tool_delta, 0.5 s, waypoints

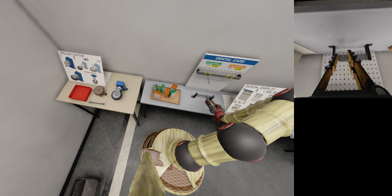R 601 870 378, 15 58 80, -98 0 19, 34. Base. Camera 941, 0 90 43, 100 0 0

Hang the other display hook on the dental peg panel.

R499501517501500500500 B500500500
